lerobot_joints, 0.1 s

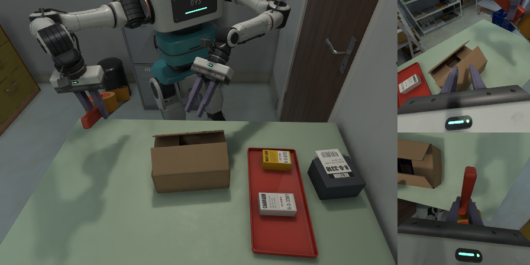R joints 128 75 -117 84 -77 105 -144, 403 -502 236, -8 8 -99, -47 -88 -3, 22. L joints 84 3 -84 81 -109 47 16, 521 -232 207, 31 -70 -65, -91 -41 0, 34. Torso joints 356. Base. Camera 1084 -500 736, -63 31 -71, 50 87 -6
{"right_j1.pos": 128.0, "right_j2.pos": 75.4, "right_j3.pos": -116.7, "right_j4.pos": 83.6, "right_j5.pos": -76.9, "right_j6.pos": 105.3, "right_j7.pos": -144.4, "right_grip.pos": 17, "left_j1.pos": 84.0, "left_j2.pos": 2.7, "left_j3.pos": -83.6, "left_j4.pos": 81.0, "left_j5.pos": -108.8, "left_j6.pos": 46.6, "left_j7.pos": 16.0, "left_grip.pos": 27, "t1.pos": 356.2, "forward.pos": 0.0, "left.pos": 0.0, "turn_left.pos": 0.0}

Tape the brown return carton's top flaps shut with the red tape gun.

{"right_j1.pos": 132.0, "right_j2.pos": 83.7, "right_j3.pos": -113.2, "right_j4.pos": 97.4, "right_j5.pos": -86.4, "right_j6.pos": 98.5, "right_j7.pos": -137.1, "right_grip.pos": 0, "left_j1.pos": 83.1, "left_j2.pos": -2.0, "left_j3.pos": -81.0, "left_j4.pos": 63.9, "left_j5.pos": -98.8, "left_j6.pos": 45.4, "left_j7.pos": -2.3, "left_grip.pos": 58, "t1.pos": 356.2, "forward.pos": -0.1, "left.pos": 0.0, "turn_left.pos": 0.0}
